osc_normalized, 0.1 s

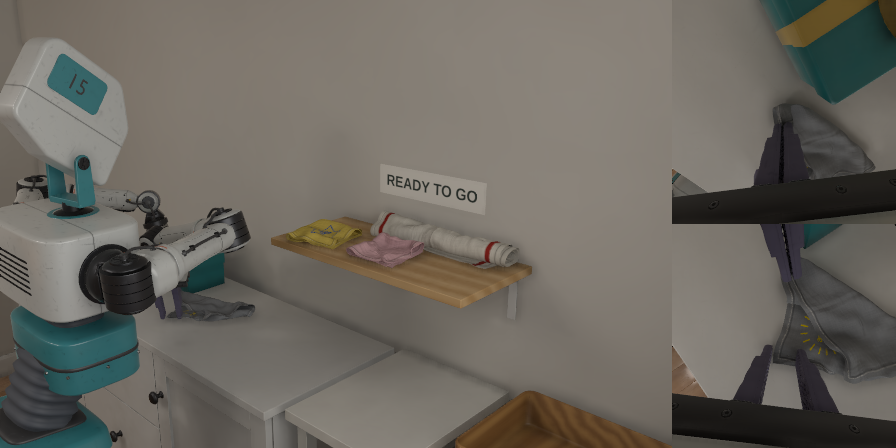R 399 209 61, 26 26 -93, 70 -71 0, 34. L 472 296 91, 9 -26 -96, 91 -37 19, 2. Base. Camera -529 -1360 839, 68 68 -29, 71 -71 -1

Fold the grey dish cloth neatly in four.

[0.000, 0.000, -0.011, 0.000, 0.000, 0.000, 0.47, 0.000, 0.000, 0.000, 0.000, 0.000, 0.000, 0.95, 0.000, 0.000, 0.000]
